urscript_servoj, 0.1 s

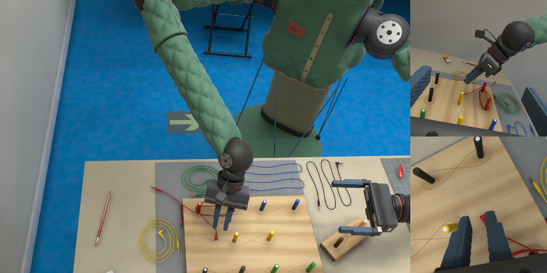R joints 111 15 -117 89 -93 51 55, 906 105 100, 44 18 -88, 38 -92 0, 18. L joints 49 73 -42 112 -36 31 -56, 771 344 252, 50 -86 -7, -86 -51 6, 110. Torso joints 503. Camera 1390 244 1122, -55 -26 -79, -53 85 9
servoj([1.9309, 0.2673, -2.0374, 1.5507, -1.6309, 0.8979, 0.9602]) # right
rq_move(213) # right
servoj([0.8559, 1.2757, -0.7244, 1.9463, -0.6362, 0.5432, -0.9789]) # left
rq_move(0) # left
set_torso([0.503])

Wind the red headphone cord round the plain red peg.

servoj([1.9863, 0.3138, -2.0227, 1.6426, -1.6538, 0.9127, 1.0109]) # right
servoj([0.8569, 1.2756, -0.7252, 1.9464, -0.6375, 0.5428, -0.9775]) # left
